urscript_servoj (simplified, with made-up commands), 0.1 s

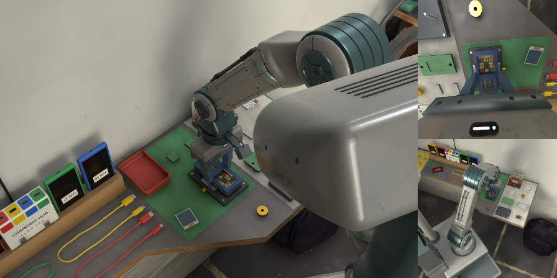R joints -19 25 12 116 -7 39 1, 447 214 45, 0 1 -100, -55 83 1, 48. Torso joints 460. Base. Camera -243 313 952, 65 -8 -75, -16 -99 -4
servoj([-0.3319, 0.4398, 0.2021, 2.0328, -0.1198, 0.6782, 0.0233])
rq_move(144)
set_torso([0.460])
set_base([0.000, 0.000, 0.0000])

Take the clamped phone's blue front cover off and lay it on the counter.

servoj([-0.3298, 0.4308, 0.2043, 2.0285, -0.1165, 0.6919, 0.0207])
rq_move(176)
set_base([0.000, 0.000, 0.0004])
